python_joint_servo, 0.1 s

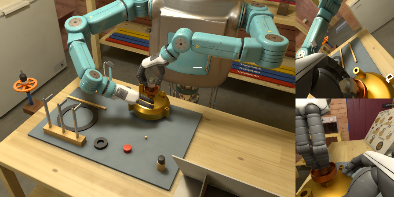R joints 82 49 -91 87 144 -61 -33, 425 -122 86, -63 41 -67, 47 88 9, 64, tips 18 7 125, 21 85 125, 5 88 125. L joints 101 13 -89 104 88 -54 8, 387 -103 152, 0 0 -100, -9 100 0, 33, tips 16 -22 124, 21 -70 125, 4 -70 125. Torso joints 288. Base. Camera 1243 112 792, -75 -20 -64, -27 96 1
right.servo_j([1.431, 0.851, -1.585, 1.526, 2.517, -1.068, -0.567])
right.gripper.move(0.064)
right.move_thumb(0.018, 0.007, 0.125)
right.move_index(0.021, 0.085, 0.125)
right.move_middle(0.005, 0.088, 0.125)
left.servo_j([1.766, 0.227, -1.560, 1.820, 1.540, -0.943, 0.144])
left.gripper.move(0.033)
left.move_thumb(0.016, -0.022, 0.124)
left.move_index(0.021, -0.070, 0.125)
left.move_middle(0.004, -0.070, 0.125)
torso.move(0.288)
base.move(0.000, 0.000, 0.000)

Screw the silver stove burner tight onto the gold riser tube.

right.servo_j([1.427, 0.853, -1.589, 1.534, 2.512, -1.059, -0.567])
right.gripper.move(0.063)
right.move_thumb(0.016, 0.008, 0.125)
right.move_index(0.021, 0.086, 0.125)
right.move_middle(0.004, 0.086, 0.125)
left.servo_j([1.702, 0.170, -1.485, 1.619, 1.856, -1.077, -0.501])
left.gripper.move(0.018)
left.move_thumb(0.017, -0.036, 0.122)
left.move_index(0.021, -0.064, 0.124)
left.move_middle(0.004, -0.066, 0.124)
torso.move(0.286)
